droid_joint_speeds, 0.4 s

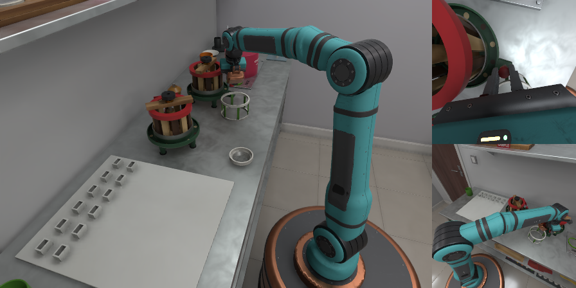R joints 73 8 94 -7 65 -153, 247 -703 935, -4 -25 -97, -99 15 0, 22. Base. Camera 600 414 1499, -18 -76 -62, -97 25 -2

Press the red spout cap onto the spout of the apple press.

[0.00, 0.00, 0.00, 0.00, -0.01, 0.00, 0.99, 0.000, 0.000, 0.000]
